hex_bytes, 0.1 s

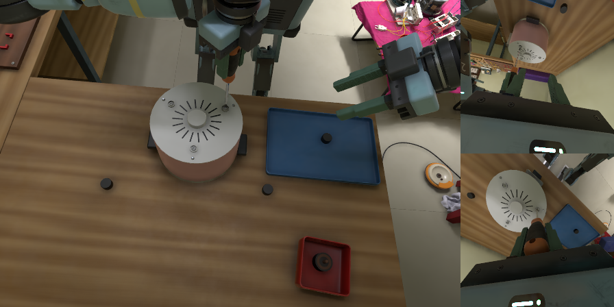R 31 441 370, 0 100 -1, 68 0 73, 33. L 217 405 279, -71 71 3, -6 -1 -100, 46. Base. Camera 730, 6 92 40, 100 -7 0

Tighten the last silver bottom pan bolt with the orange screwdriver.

7FF7FE8147F5809954FFF800800800800800800943800800800
